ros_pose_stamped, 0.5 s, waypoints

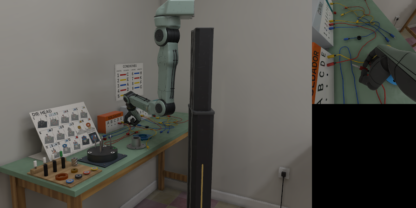R 344 -395 73, 53 -29 -80, -82 -42 -39, 0, tips 21 41 128, 25 67 131, 8 54 76, -14 51 68. Base. Camera 132 1633 586, 1 -98 -18, -100 -1 0
pose: {position: {x: 0.3445, y: -0.3945, z: 0.0726}, orientation: {x: -0.783, y: 0.536, z: -0.314, w: 0.032}}
gripper: {position: 0.0000}
thumb: {thumb_x: 0.0214, thumb_y: 0.0413, thumb_z: 0.1280}
index: {index_x: 0.0254, index_y: 0.0670, index_z: 0.1308}
middle: {middle_x: 0.0082, middle_y: 0.0535, middle_z: 0.0761}
ring: {ring_x: -0.0137, ring_y: 0.0511, ring_z: 0.0680}
base: {forward: 0.0000, left: 0.0000, turn_left: 0.000}

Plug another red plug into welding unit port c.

pose: {position: {x: 0.3459, y: -0.3959, z: 0.0927}, orientation: {x: -0.852, y: 0.475, z: -0.216, w: -0.040}}
thumb: {thumb_x: 0.0229, thumb_y: 0.0493, thumb_z: 0.1246}
index: {index_x: 0.0266, index_y: 0.0584, index_z: 0.1262}
middle: {middle_x: 0.0082, middle_y: 0.0530, middle_z: 0.0764}
ring: {ring_x: -0.0137, ring_y: 0.0507, ring_z: 0.0683}
base: {forward: 0.0001, left: 0.0000, turn_left: 0.000}
